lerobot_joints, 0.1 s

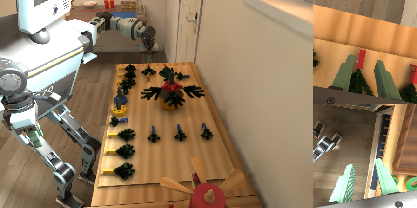R joints 131 61 -71 127 -70 108 18, 383 -269 248, 0 0 -100, 79 -62 0, 34. L joints 115 115 -93 114 -108 92 121, 226 662 79, -18 28 -94, 85 52 -1, 34. Torso joints 339. Base. Camera 890 -481 700, -37 70 -61, 88 47 0
{"right_j1.pos": 131.0, "right_j2.pos": 61.4, "right_j3.pos": -71.3, "right_j4.pos": 126.9, "right_j5.pos": -69.5, "right_j6.pos": 108.0, "right_j7.pos": 17.6, "right_grip.pos": 31, "left_j1.pos": 115.5, "left_j2.pos": 115.5, "left_j3.pos": -92.5, "left_j4.pos": 113.9, "left_j5.pos": -107.5, "left_j6.pos": 91.6, "left_j7.pos": 120.8, "left_grip.pos": 31, "t1.pos": 338.6, "forward.pos": 0.0, "left.pos": 0.0, "turn_left.pos": 0.0}

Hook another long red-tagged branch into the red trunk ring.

{"right_j1.pos": 131.2, "right_j2.pos": 61.3, "right_j3.pos": -71.2, "right_j4.pos": 126.9, "right_j5.pos": -69.3, "right_j6.pos": 108.2, "right_j7.pos": 17.7, "right_grip.pos": 31, "left_j1.pos": 116.1, "left_j2.pos": 115.5, "left_j3.pos": -95.5, "left_j4.pos": 114.4, "left_j5.pos": -108.7, "left_j6.pos": 89.7, "left_j7.pos": 121.9, "left_grip.pos": 31, "t1.pos": 337.2, "forward.pos": 0.0, "left.pos": 0.0, "turn_left.pos": 0.0}
